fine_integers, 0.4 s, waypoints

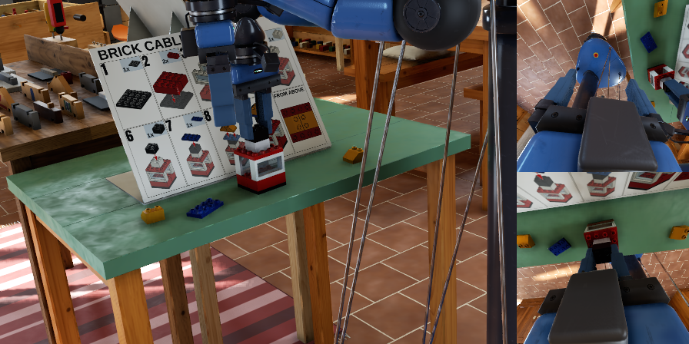R 360 17 108, 0 0 -100, -29 -96 0, 31. L 243 230 214, 0 0 -100, 64 -77 0, 94. Base. Camera -399 967 460, 59 -73 -34, -80 -60 -10
36035,1722,10825,31046,-4650,22,3064,24298,22974,21436,29497,10743,6,9400,0,0,0

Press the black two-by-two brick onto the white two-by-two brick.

36033,1721,9722,31036,-4650,-6,18,24450,22997,21353,29494,10725,-12,9400,1,-25,-1
